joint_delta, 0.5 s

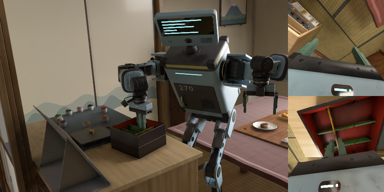R joints 125 7 -91 64 -87 91 62, 604 -27 115, -1 0 -100, -11 -99 0, 14. L joints 140 92 -89 125 -80 105 -132, 355 445 188, 0 0 -100, -25 97 0, 110. Torso joints 332. Base. Camera 1615 773 613, -77 -59 -26, -59 80 -6

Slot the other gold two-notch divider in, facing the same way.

R533589528643525540420515 B500500500
